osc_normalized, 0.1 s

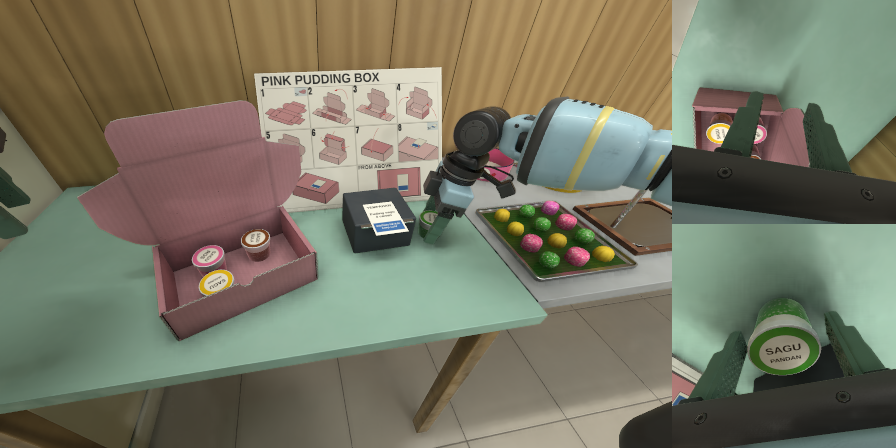R 600 -336 23, 8 18 -98, -90 44 0, 71. L 559 254 216, 23 5 -97, 94 23 23, 38. Base. Head -16 40. Camera 225 -24 403, 73 -21 -64, -28 -96 0

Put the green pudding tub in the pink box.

[0.000, 0.000, 0.000, 0.000, 0.000, 0.000, -0.23, 0.000, 0.000, 0.000, 0.000, 0.000, 0.000, 0.32, 0.000, 0.000, 0.000, 0.000, 0.000]
